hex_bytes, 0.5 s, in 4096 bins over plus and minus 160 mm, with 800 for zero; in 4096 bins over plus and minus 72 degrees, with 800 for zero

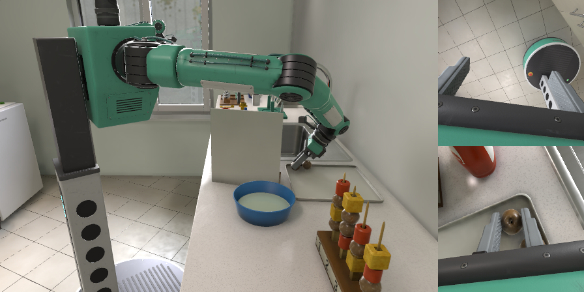R 281 470 1033, -55 82 17, 30 0 95, 28. L -314 192 1703, 0 100 0, 55 0 -84, 110. Base. Camera 1409, 0 36 93, 100 1 0

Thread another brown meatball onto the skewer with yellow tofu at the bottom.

9A478D59B7D3803849C31800800800800800800000800800800
